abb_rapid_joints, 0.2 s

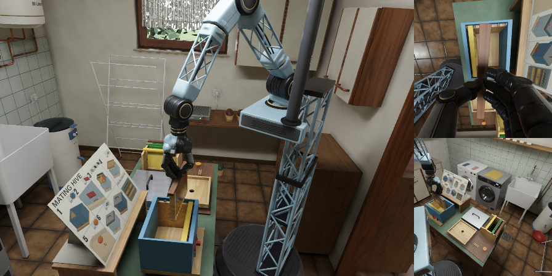R joints -67 39 6 109 -6 32 54, 248 599 405, -1 0 -100, 91 41 -1, 0, tips 0 -11 175, 30 12 178, 0 12 178, -30 11 178. Torso joints 832. Camera -323 1296 1012, 48 -76 -45, -83 -56 6
MoveAbsJ [-67.5,39.3,6.2,109.1,-6.3,32.1,53.7], vmax, fine, tool0;
g_MoveTo 0.0;
Set_thumb [0.0,-11.1,175.3];
Set_index [30.3,11.6,178.0];
Set_middle [0.0,11.7,177.6];
Set_ring [-30.3,11.3,178.5];
Set_torso [832.2];

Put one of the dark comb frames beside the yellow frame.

MoveAbsJ [-69.5,41.0,7.9,106.5,-8.7,32.9,53.6], vmax, fine, tool0;
g_MoveTo 0.6;
Set_thumb [0.0,6.9,166.3];
Set_index [30.3,1.7,173.6];
Set_middle [0.0,3.7,174.3];
Set_ring [-30.3,0.4,174.1];
